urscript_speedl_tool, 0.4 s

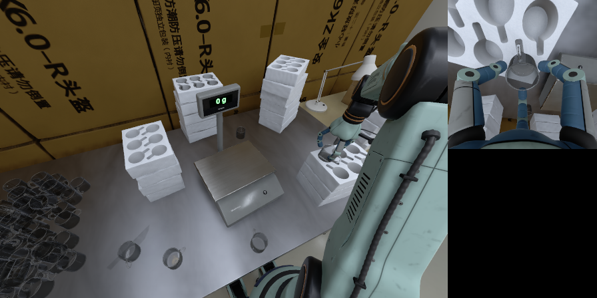R 424 485 448, 0 100 0, -99 0 -14, 60, tips 0 -38 146, 33 19 146, -33 20 146. Base. Head -22 47. Camera 1505, 0 73 68, 100 0 0

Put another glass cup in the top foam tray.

speedl(in_tool([0.000, 0.000, -0.007, 0.00, 0.00, 0.00]), a=5)
rq_move(143)
set_thumb([0.000, 0.000, 0.000])
set_index([0.002, 0.000, 0.000])
set_middle([0.000, 0.000, 0.000])
set_base([0.000, 0.000, 0.000])
set_head([0.00, 0.00])
